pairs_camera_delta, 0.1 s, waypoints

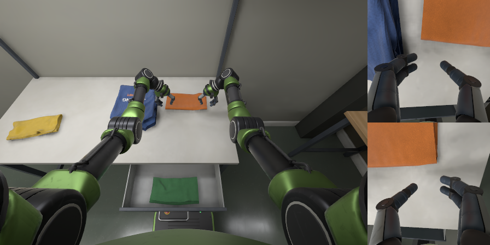R 148 -126 966, -9 50 86, 100 5 8, 45, tips 0 -32 145, 12 31 146, -12 30 146. L -114 -125 967, 9 49 87, 100 -4 -8, 46, tips 0 32 146, 12 -31 147, -12 -31 147. Base. Head 0 57. Camera 1664, 0 -54 -84

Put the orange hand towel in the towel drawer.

R: position x=-1 y=+0 z=+3 rotation rx=-0.2 ry=+0.0 rz=+0.0 grip=+1 thumb thumb_x=+0 thumb_y=+0 thumb_z=+0 index index_x=+0 index_y=+1 index_z=+0 middle middle_x=+0 middle_y=+0 middle_z=+0 | L: position x=-1 y=-1 z=+4 rotation rx=-0.2 ry=+0.0 rz=+0.0 grip=-1 thumb thumb_x=+0 thumb_y=+0 thumb_z=+0 index index_x=+0 index_y=+0 index_z=+0 middle middle_x=+0 middle_y=+0 middle_z=+0 | base forward=+57 left=-2 turn_left=+0.0 | head pan=-0.5 tilt=+0.1
